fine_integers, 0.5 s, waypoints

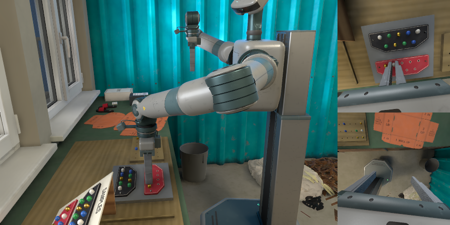R 324 -261 336, 0 0 -100, 0 -100 0, 128. L 464 430 43, 0 0 -100, 18 -98 0, 11. Base. Camera 300 1240 537, 10 -95 -29, -99 -10 -3
32381,-26110,33619,31405,7,-28,12800,46402,42983,4278,31286,2805,30,1090,0,0,0

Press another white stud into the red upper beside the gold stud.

32418,-26204,33574,31407,8,-31,12800,46153,43069,2411,31286,2814,21,19,-1,0,1
